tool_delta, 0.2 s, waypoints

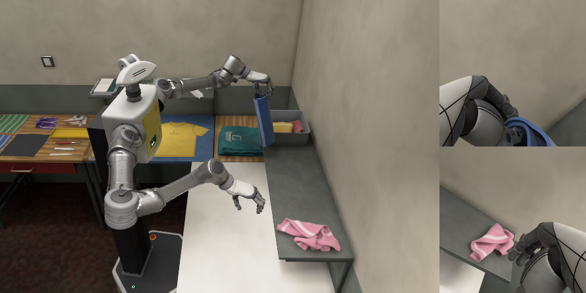R 116 990 913, 17 98 -3, 97 -18 -15, 59, tips 12 13 134, 25 88 136, 6 89 135, -11 89 131. L 230 812 1475, 35 94 -5, -93 35 13, 1, tips 18 -45 132, 24 -63 136, 6 -62 136, -11 -55 132. Base. Camera 1485, 0 61 80, 100 0 0

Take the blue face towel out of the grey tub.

R500500500500500500501t499500500i500500500m500500500r500500500 L519510505499500500499t503474487i498519492m500511494r500500500 B500500500
